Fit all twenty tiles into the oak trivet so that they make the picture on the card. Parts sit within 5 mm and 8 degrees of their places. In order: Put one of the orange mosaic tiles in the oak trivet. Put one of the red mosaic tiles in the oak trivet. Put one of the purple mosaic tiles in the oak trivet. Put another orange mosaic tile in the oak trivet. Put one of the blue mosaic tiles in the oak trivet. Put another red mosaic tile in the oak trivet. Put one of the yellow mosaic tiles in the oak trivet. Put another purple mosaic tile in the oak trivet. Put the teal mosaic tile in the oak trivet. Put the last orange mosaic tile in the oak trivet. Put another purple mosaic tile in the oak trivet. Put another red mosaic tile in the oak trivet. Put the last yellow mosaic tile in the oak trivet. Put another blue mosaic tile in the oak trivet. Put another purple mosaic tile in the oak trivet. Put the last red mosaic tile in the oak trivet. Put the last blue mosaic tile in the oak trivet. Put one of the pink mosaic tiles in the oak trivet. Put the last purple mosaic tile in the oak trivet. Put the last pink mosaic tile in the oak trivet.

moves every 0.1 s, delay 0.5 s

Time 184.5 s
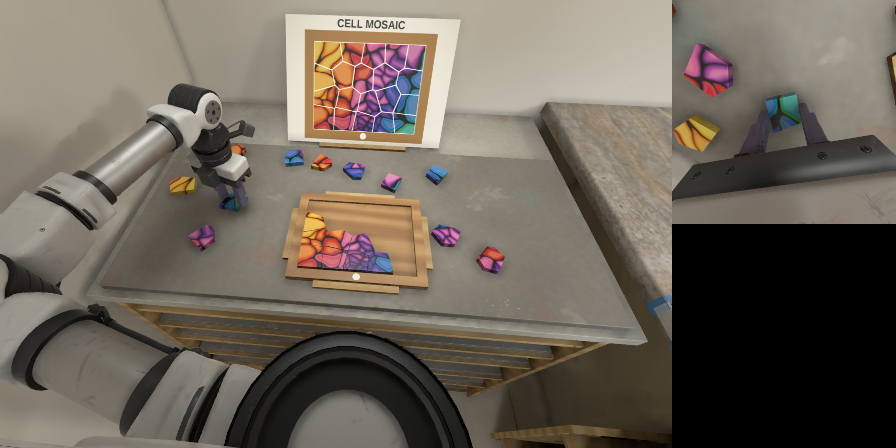C553 R440626366500600501591501460041e413568278 E505553

R553494476499520499500
R554498475499521499500
R554499475499521499500e505502514
R555500475500521500500e507503519
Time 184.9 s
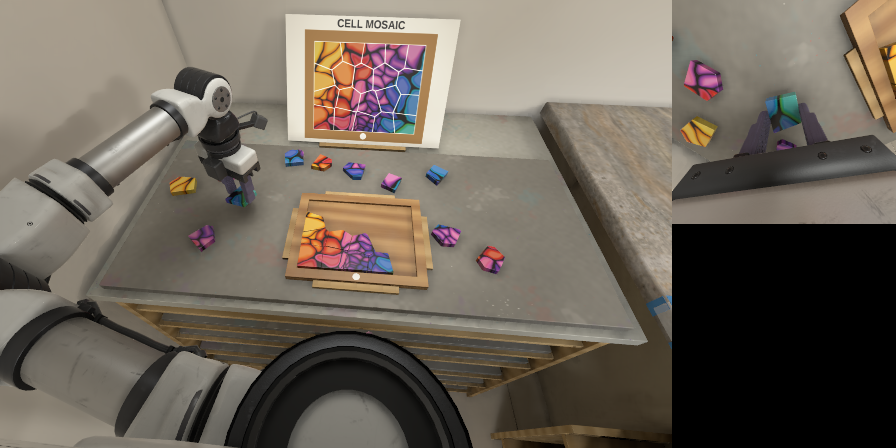C553 R449618362500600501586501449041e414563278 E505553

R555501475500521500500
R555500475500521499500
R555499475499521499500
R554500475499521500500
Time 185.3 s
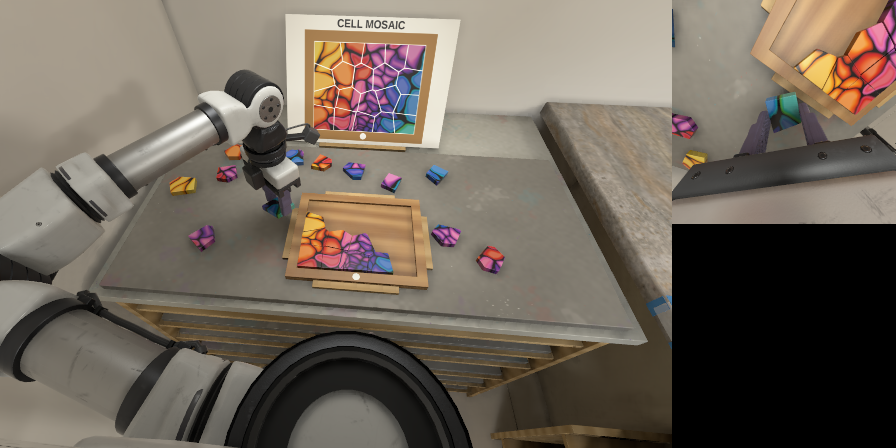C553 R471615351500600501566501425041e414561280 E505553

R554501476500521500500
R553505476500520499500
R550508477500519499500
R541511481499516499500
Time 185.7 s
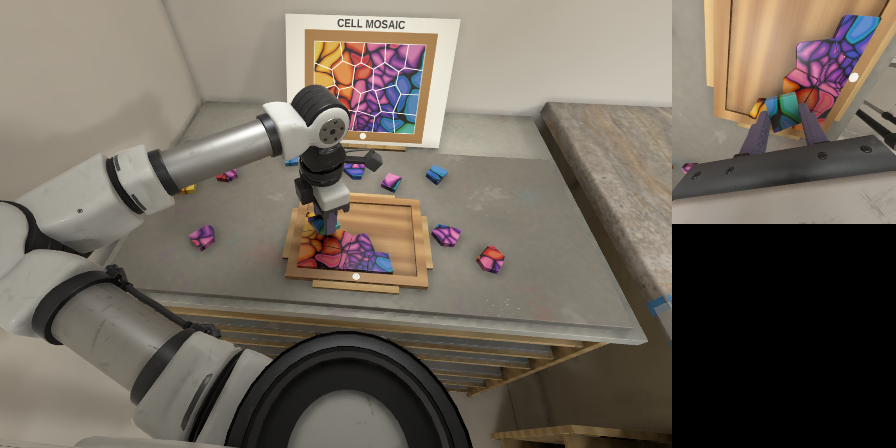C553 R495615340500600501540501408041e418561289 E505553

R531511486499512500500
R519508491500507500500
R510505495500504499500
hold
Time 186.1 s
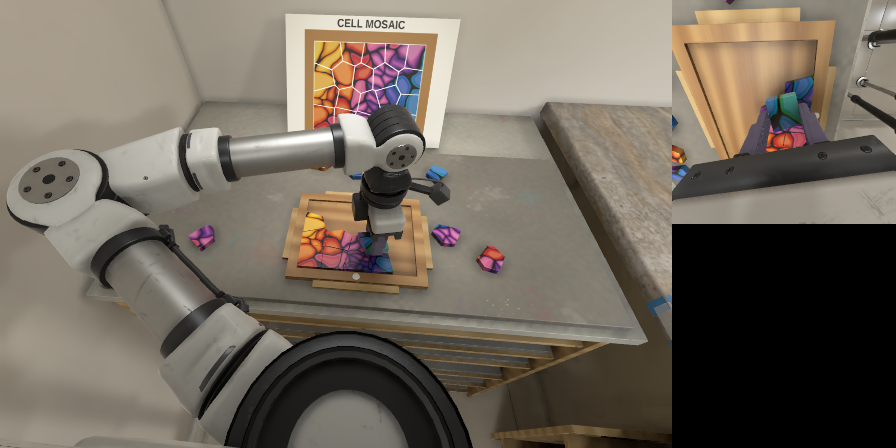C553 R519616330500600501510501400041e429559306 E505553

R501501500
hold
hold
hold
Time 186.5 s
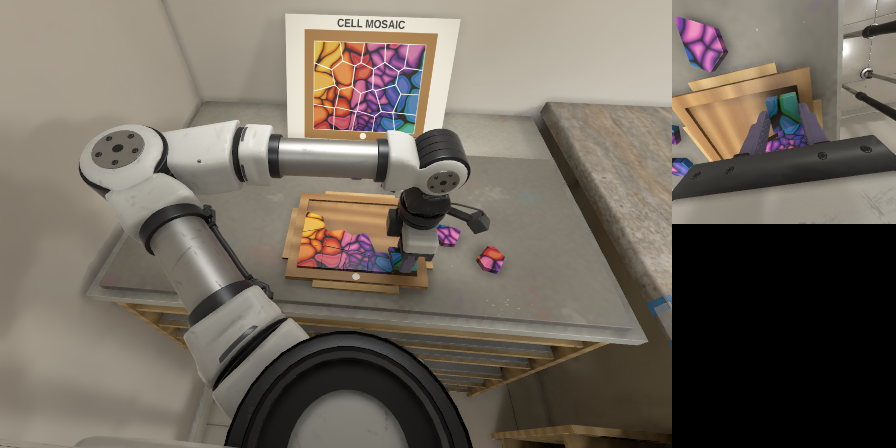C553 R530620324500600500494500400041e439560317 E505553

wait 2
R499501500
R499502499500501501500
R500503499
R500505500
R499505500
R499504500
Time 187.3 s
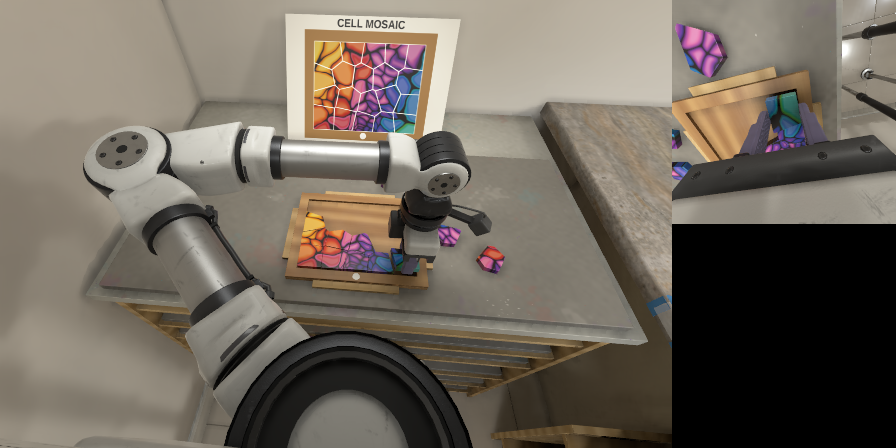C553 R531621324501600500493500400041e440561318 E505553

R499504500
R500505499
R500505499
R500503499501500500510
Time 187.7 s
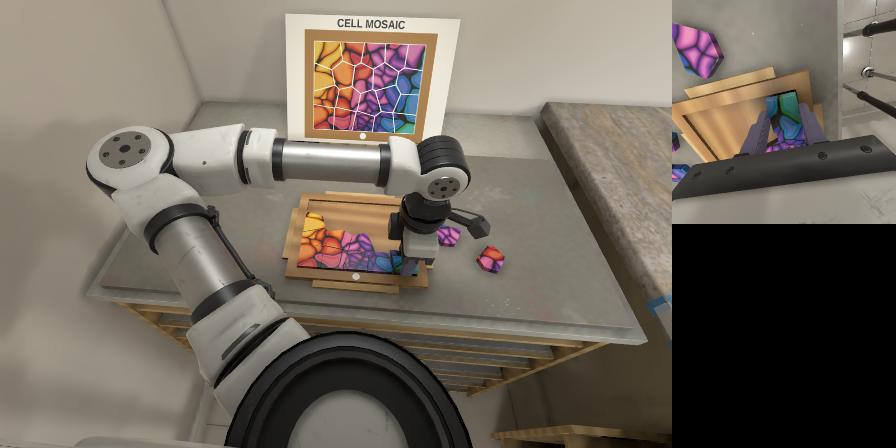C553 R531623324500600500492500400041e440561318 E505553

R500501500500500499507
hold
R500500500500500500500
hold
